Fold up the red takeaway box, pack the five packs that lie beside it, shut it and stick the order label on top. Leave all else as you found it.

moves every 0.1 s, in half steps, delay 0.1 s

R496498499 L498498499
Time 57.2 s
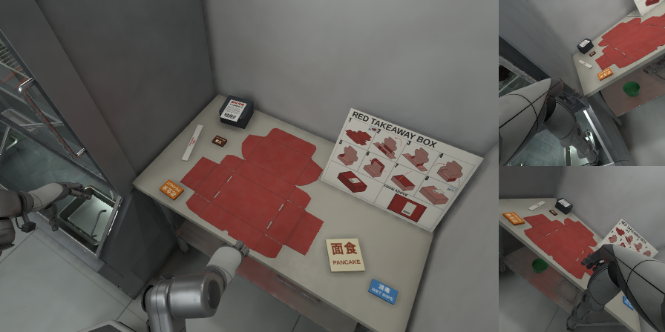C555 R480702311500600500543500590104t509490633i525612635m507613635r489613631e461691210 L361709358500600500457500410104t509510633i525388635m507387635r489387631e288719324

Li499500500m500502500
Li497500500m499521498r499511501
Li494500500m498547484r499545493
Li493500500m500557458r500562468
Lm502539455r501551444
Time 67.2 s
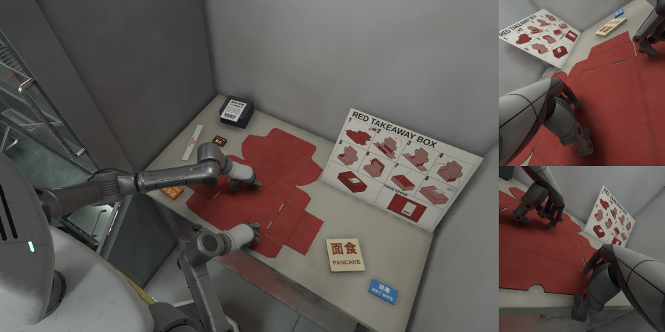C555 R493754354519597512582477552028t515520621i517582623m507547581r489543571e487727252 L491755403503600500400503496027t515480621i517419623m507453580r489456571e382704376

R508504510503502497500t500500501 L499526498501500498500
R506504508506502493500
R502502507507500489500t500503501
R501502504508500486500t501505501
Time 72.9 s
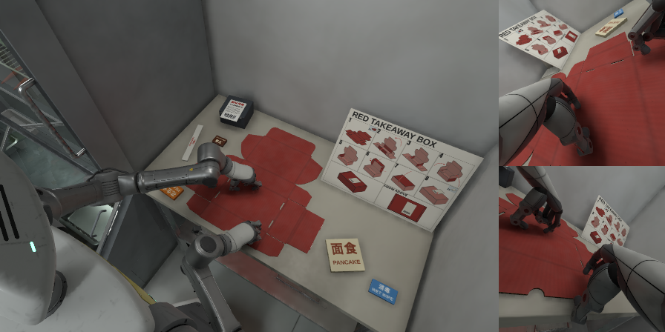C555 R495753355528594519579466552031t514517622i517582623m507547581r489543571e496726253 L491755403503600500400503496027t515479621i517419623m507453580r489456571e382705376

hold
R505506505503502497500t501507501 Lt499505503
R506500508503502497500
R506496508503502495500t501508500
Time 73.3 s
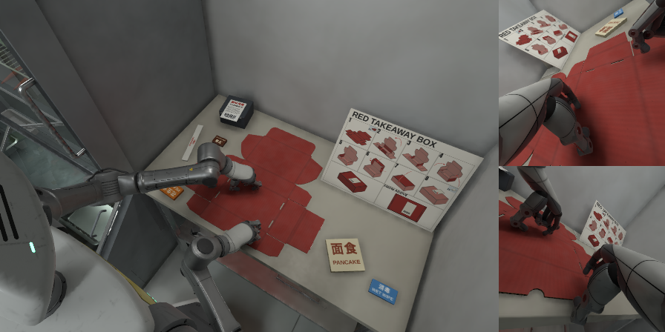C555 R495752356531593520578463551033t514516623i517582623m507547581r489543571e496726254 L491755403503600501400503496027t515479621i517419623m507453580r489456571e382705376

R504496507t502510500
Rt502512499 Li500498502
Rt502513498 Lt499505504
Rt503514498
R503498505502500499500t503514497
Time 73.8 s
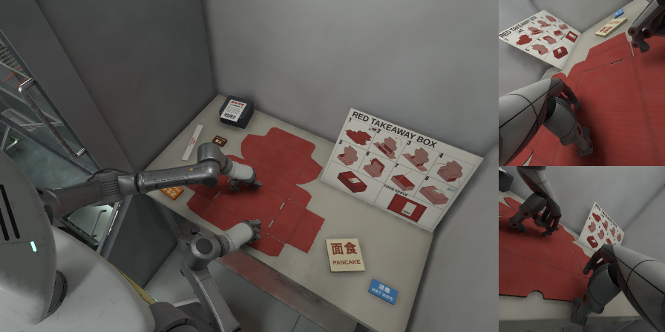C555 R495752356532592521577462551033t514515623i517582623m507547581r489543571e496726254 L491755404504600501400504496027t515479621i516419624m507453580r489456571e382705376

R502490507505500495500t503515497
R504480509509502490500 Lt499506503i500498501
R505472512512502487500t503515497
R505470514512502487500t503515497
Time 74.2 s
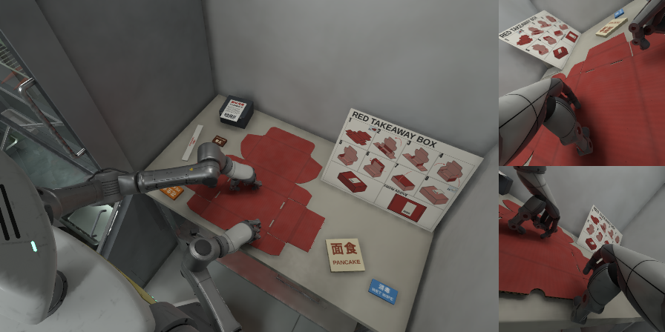C555 R496749356537590524575456550031t514517623i517582623m507547581r489543571e497726254 L491755404504600501400504496027t515479621i516418624m507453580r489456571e382705376

R503480511507502489500t503515497e508498515
hold
Rt503515498 Lt499507503i500499500
R502498509
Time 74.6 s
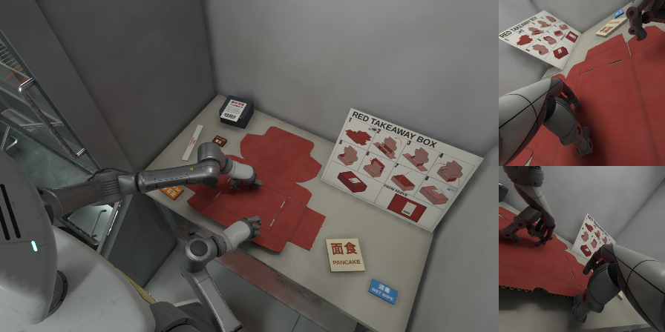C555 R496746357542587527572450548028t515520621i517582623m507547581r489543571e498726255 L491755404504600501400504496027t515478621i516418624m507453580r489456571e382705376

R503496511502498501500
R507482521505488497500 Li500500501
R512468532508476494500 Lt498508504
R516470540503470497500t502510499 Li500501501
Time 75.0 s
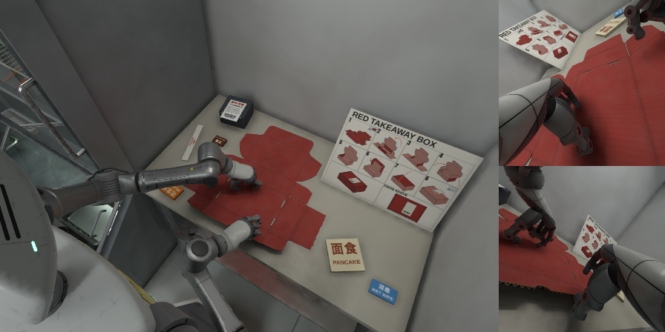C555 R497744359541586531568449552025t515523621i517582623m507547581r489543571e504725255 L491755404504600501400504496027t515479621i516418624m507453580r489456571e382705376

R517480544497468505500
R517488546491468512500t501507500e562478517 Li500501500
R519496545486470513500t501504501e563476521
R520496541484470512500t500501501 Li500501500
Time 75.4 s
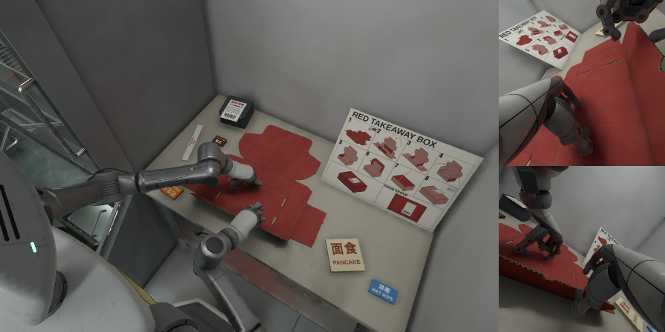C555 R500740367529589535556455569020t516528621i517582623m507547581r489543571e516721258 L491755404503600501400504496027t515479621i516418624m507453580r489456571e382704376

R520498541482468512500t500500501 Li500501500
R521502545480470511500t500499501
R524510550480472511500t500499501 Li500502500
R526518550480476511500t500499501e553462550
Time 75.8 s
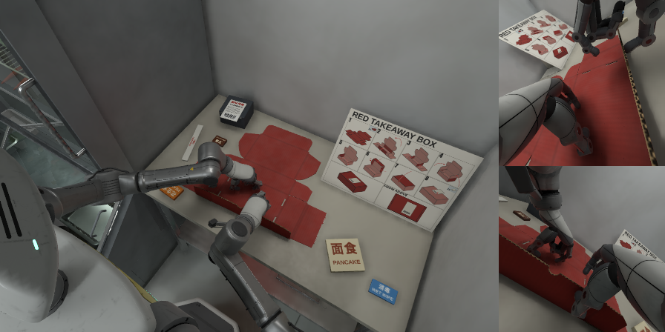C555 R503741376514595526542470586024t515524622i517582623m507547581r489543571e527714265 L491755404503600501400503496027t515479621i516418624m507453580r489456571e382704376

R525522546481482509500e545464549
R515514529488488507500t500500501
Rt500501500
hold
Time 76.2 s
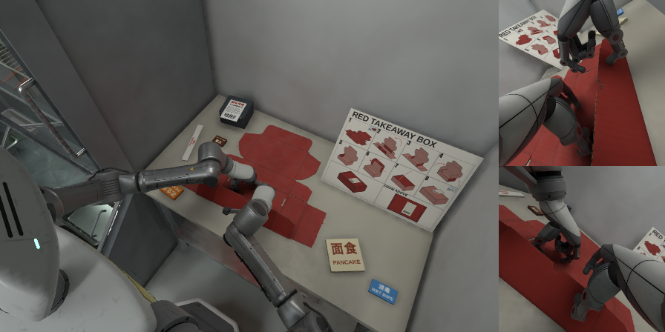C555 R506744383505598517533483593028t515520623i517582623m507547581r489543571e533709272 L491755404503600500400503497027t515480621i516419624m507453580r489456571e382705376

hold
hold
R486474469505494497500t500502499
R472448441509486496500
